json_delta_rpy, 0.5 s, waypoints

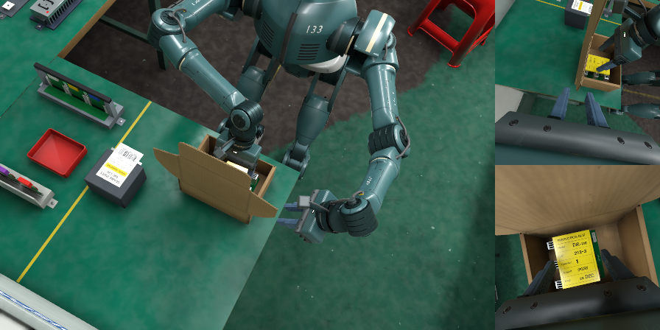R 528 27 90, 37 2 -93, 1 -100 -1, 85. L 604 210 205, 0 -63 -77, -100 0 0, 30. Base. Camera 979 218 1173, -42 -14 -90, -45 89 7

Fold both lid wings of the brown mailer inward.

{"right": {"position": {"x": -11.7, "y": -67.3, "z": 109.4}, "rotation": {"roll": 2.7, "pitch": -4.3, "yaw": 22.6}, "grip": 0.63}, "left": {"position": {"x": -0.2, "y": -0.1, "z": 0.3}}}
